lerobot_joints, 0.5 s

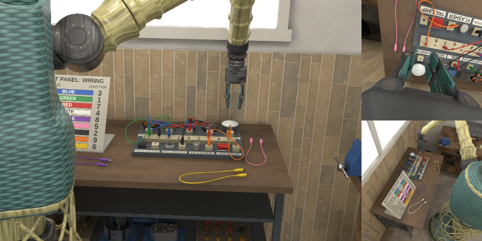R joints 152 57 -20 93 129 44 4, 564 -773 183, -1 0 -100, 28 96 0, 32. Torso joints 844. Base. Camera -1197 -329 775, 93 -12 -35, -13 -99 2
{"j1.pos": 152.3, "j2.pos": 57.2, "j3.pos": -20.3, "j4.pos": 92.7, "j5.pos": 129.4, "j6.pos": 44.4, "j7.pos": 4.1, "grip.pos": 28, "t1.pos": 844.3, "forward.pos": 0.0, "left.pos": 0.0, "turn_left.pos": 0.0}

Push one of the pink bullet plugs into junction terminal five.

{"j1.pos": 142.3, "j2.pos": 54.6, "j3.pos": -8.8, "j4.pos": 88.7, "j5.pos": 130.6, "j6.pos": 46.0, "j7.pos": 4.7, "grip.pos": 28, "t1.pos": 845.0, "forward.pos": -25.1, "left.pos": 0.8, "turn_left.pos": -4.0}
